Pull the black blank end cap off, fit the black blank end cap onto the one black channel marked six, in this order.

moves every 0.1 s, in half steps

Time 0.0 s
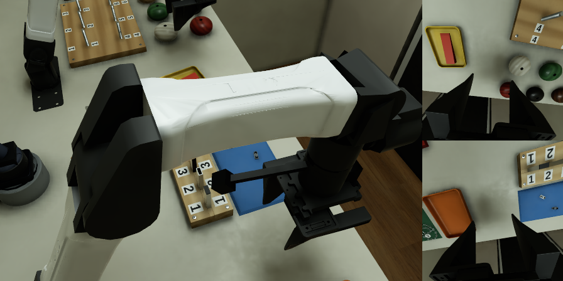C551 R523629311498600501468498595075 L475632450500600499467501594075

R500500500500500500485
R488500520504502494500
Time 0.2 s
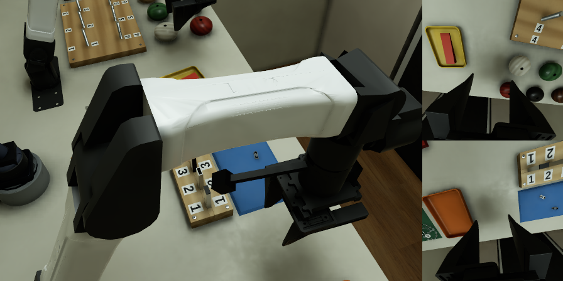C551 R522629311498600501468498595060 L475632450500600499467501594075

R470500550512506486483
R444500576516510478500
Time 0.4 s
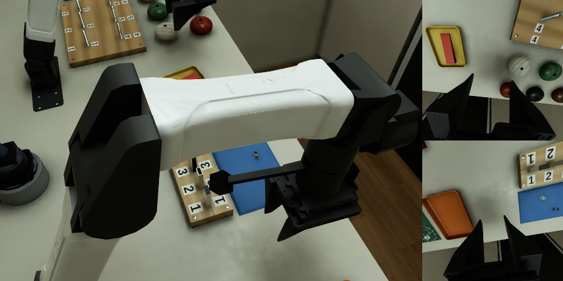C551 R521631313497600501469498595045 L475632450500600499467501594075

R418496600520510472485
R410490608522508468500
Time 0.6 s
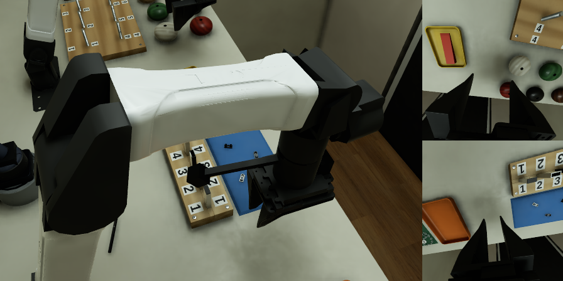C551 R513631319502600503468497595030 L475632450500600499467501594075

R410492602520508466500
R420502584514508472500
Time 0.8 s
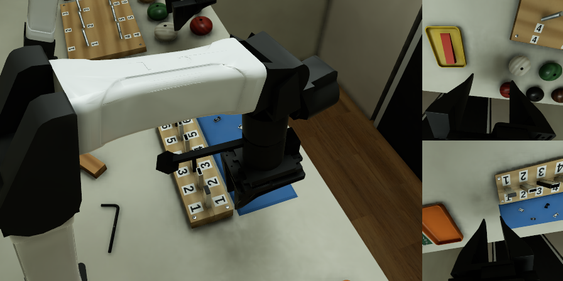C551 R505631326508599508467495594030 L475632450500600499467501594075

R436512564510508478500
R456514544506506484500
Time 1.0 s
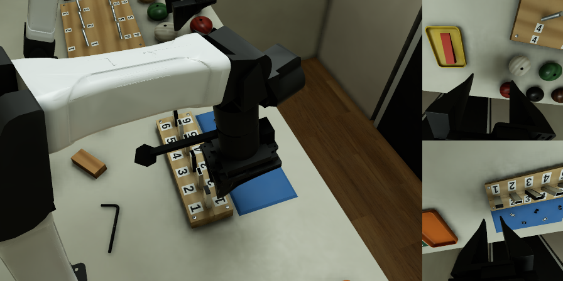C551 R499632331511599510466495594030 L475632450500600499467501594075

R472512524504504490500
R488506512502504492500
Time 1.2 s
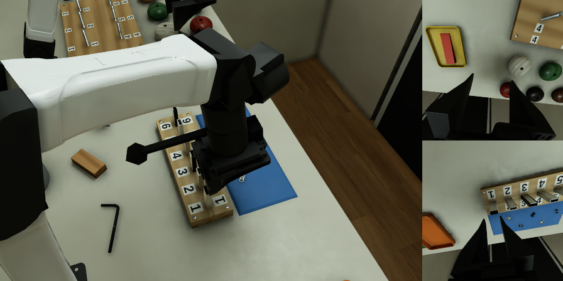C551 R497633333512599510466494594030 L475632450500600499467501594075

R496500504
hold
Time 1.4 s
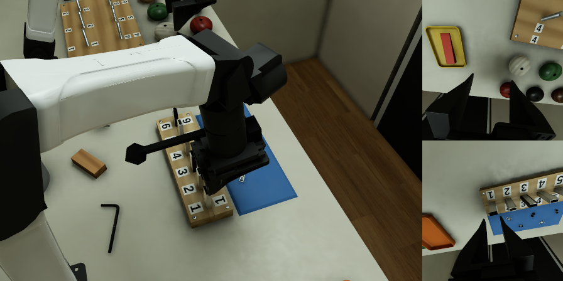C551 R497633333513599510466494594030 L475632450500600499467501594075

R500498500500502496500
hold
R498498500500500498500
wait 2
R492508506496498506497
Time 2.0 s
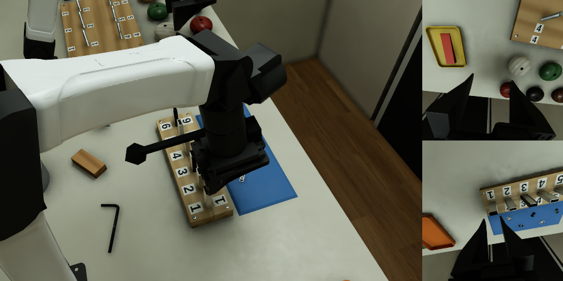C551 R497633333513599510467494594030 L475632450500600499467501594075

R488518512494496514500
R486524512492496516500
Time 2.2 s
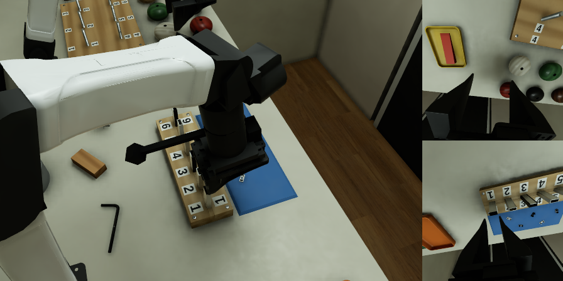C551 R496634333512599510466494594027 L475632450500600499467501594075

R488528512490496518500
R492520510
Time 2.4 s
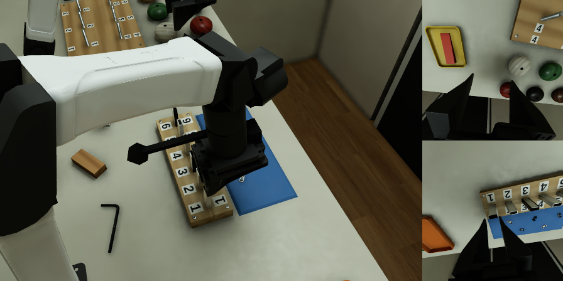C551 R496637333508599507466496594027 L475632450500600499467501594075

R494508510
R496500510
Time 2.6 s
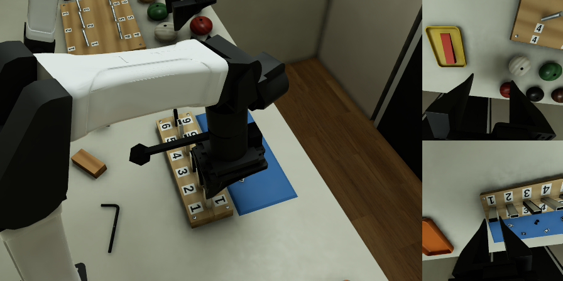C551 R495638333506600505466497594027 L475632450500600499467501594075

hold
R498498510502500502500
R500498508502500500500
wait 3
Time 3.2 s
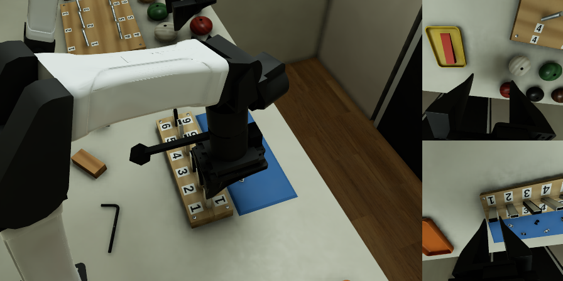C551 R495638333506600505466497594027 L475632450500600499467501594075

R500498506502500500487
hold
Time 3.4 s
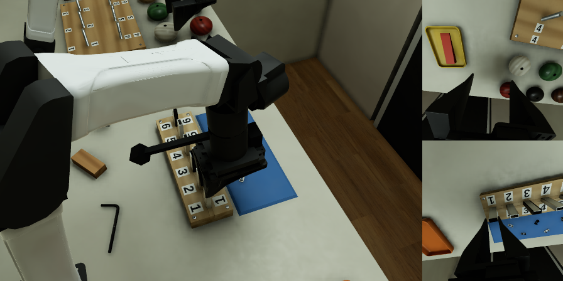C551 R495638333506600506466497594017 L475632450500600499467501594075

hold
R500500506500500500495
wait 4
R500482506504500498507
R498466506506500496500
R498458506508500496500
R498452506510500496500
R498448508
R498442508512500494500
R498440510
R498436510
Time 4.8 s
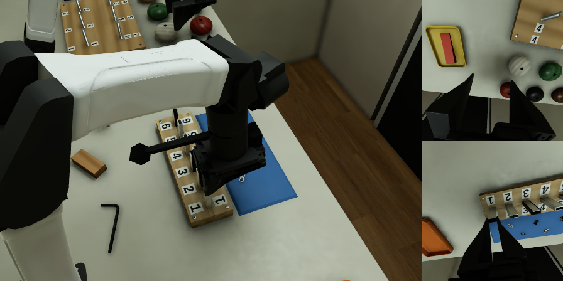C551 R495637333505600506466497594017 L475632450500600499467501594075

hold
hold
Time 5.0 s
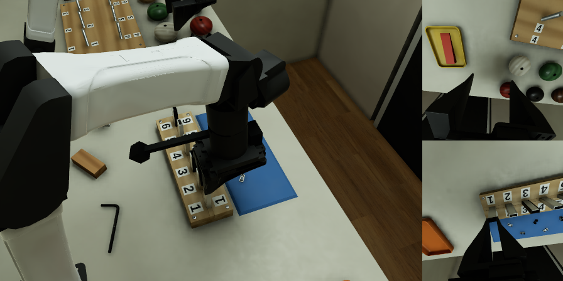C551 R495635333505600506466496594017 L475632450500600499467501594075

R498452508512500494500
R494472504
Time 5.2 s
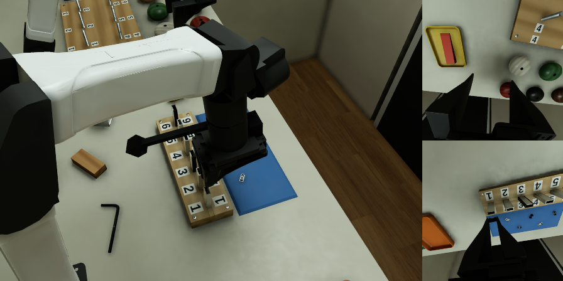C551 R496631334508599509466494594016 L475632450500600499467501594075

hold
hold
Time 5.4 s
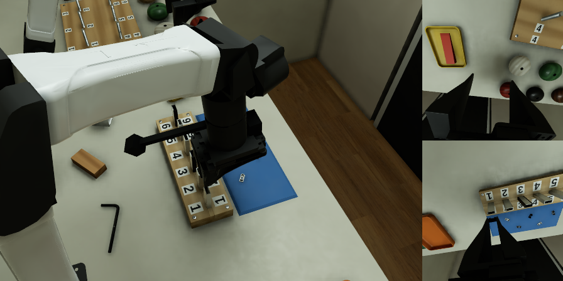C551 R495631334508599509466494594016 L475632450500600499467501594075

hold
R490490530500506496492
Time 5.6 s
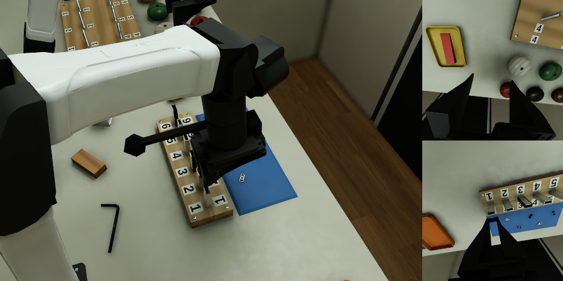C551 R495631334508599509466494594016 L475632450500600499467501594075

R482492558494512494500
R470492592494514490500
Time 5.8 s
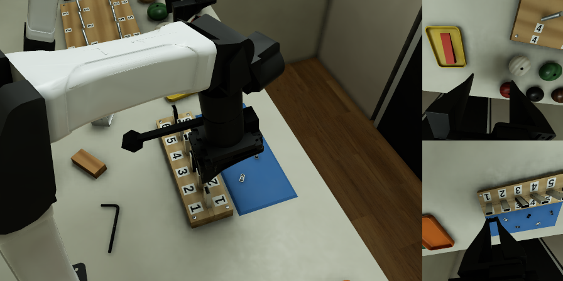C551 R494630337509599509466495594016 L475632450500600499467501594075

R462492620494512486500
R458498626494512486500
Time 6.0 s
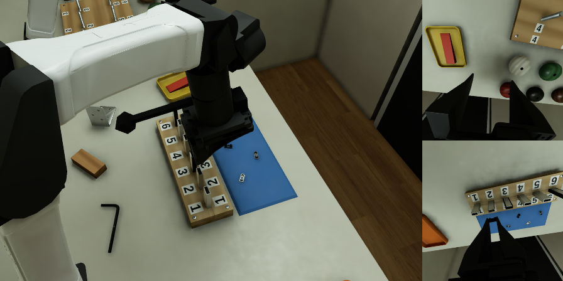C551 R491630347512599509466496594016 L475632450500600499467501594075

R456502622494514486500
R458500620494514486500
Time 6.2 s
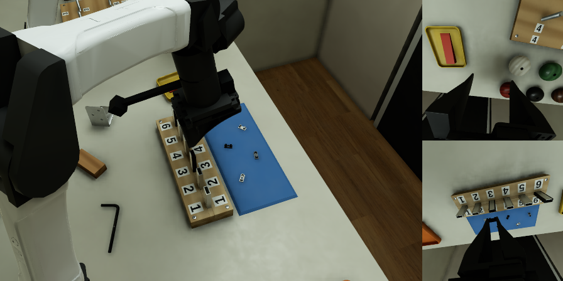C551 R487630356515599508466497594016 L475632450500600499467501594075

R458502616494512486500
R460506616494510486500
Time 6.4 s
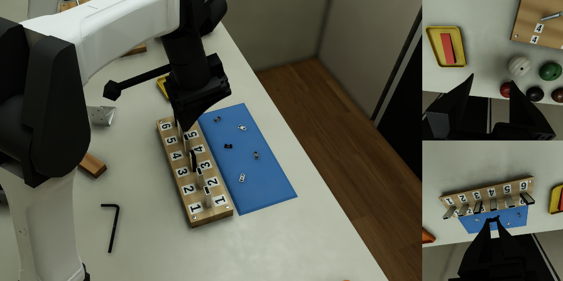C551 R484629365518598509466498594016 L475632450500600499467501594075

R460512610494508488500
R466518594496508488500
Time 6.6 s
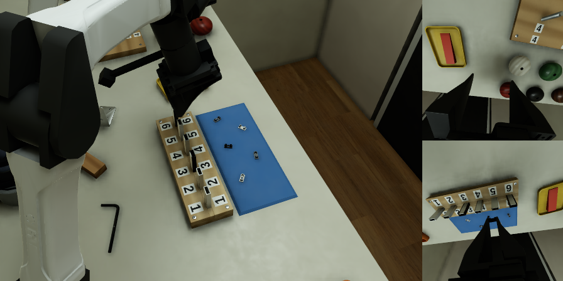C551 R480630374520598509466498594016 L475632450500600499467501594075

R472522574496506490500
R482522548
